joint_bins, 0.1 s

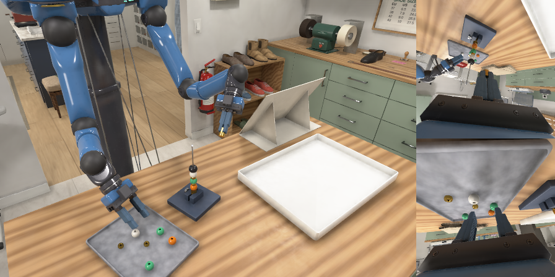R joints 22 11 93 25 -68 -36, 619 -340 62, 67 15 -73, -22 98 0, 42. L joints -4 33 90 43 -96 -50, 653 25 242, 27 -69 -67, 93 36 0, 5. Torso joints 733. Base. Camera 1186 -654 730, -57 64 -52, 75 67 0

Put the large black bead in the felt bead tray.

119 125 139 121 124 140 114 128 128 128 128 128 128 0 128 128 128 128
